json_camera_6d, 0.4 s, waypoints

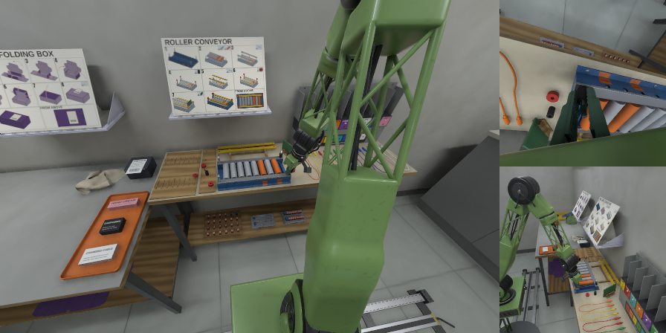R 194 33 837, -14 61 78, -79 41 -46, 16. Base. Camera 627, 0 -75 -66
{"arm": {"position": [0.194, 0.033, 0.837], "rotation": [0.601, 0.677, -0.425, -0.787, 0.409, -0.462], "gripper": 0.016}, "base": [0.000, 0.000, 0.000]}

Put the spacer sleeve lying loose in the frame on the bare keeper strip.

{"arm": {"position": [0.194, 0.031, 0.836], "rotation": [0.608, 0.673, -0.420, -0.783, 0.421, -0.458], "gripper": 0.034}, "base": [0.000, 0.000, 0.000]}
